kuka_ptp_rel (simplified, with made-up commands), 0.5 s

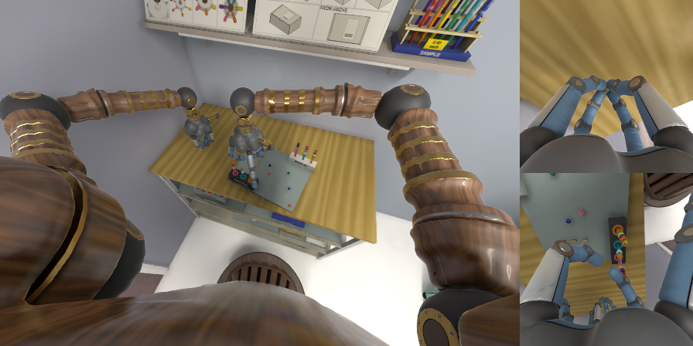R joints 8 88 -97 101 86 -83 -19, 552 157 1009, 0 0 -100, -38 92 0, 19, tips 0 -20 163, 146 0 157, 0 19 163, -146 0 157. L joints 60 89 -112 93 87 -68 122, 683 440 900, 0 0 -100, -3 -100 0, 8, tips 0 13 177, 13 0 178, 0 -14 178, -14 0 178. Torso joints 388. Base. Camera 105 18 1618, 53 10 -84, 19 -98 0

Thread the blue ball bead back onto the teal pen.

R: PTP_REL {A1 6.42, A2 -5.03, A3 -5.76, A4 -6.18, A5 -4.45, A6 5.95, A7 -11.33}
R: GRIP(19.2)
L: PTP_REL {A1 0.19, A2 0.09, A3 0.07, A4 0.14, A5 0.07, A6 0.00, A7 -0.08}
L: GRIP(0.0)
SET_torso({t1 -1.2})
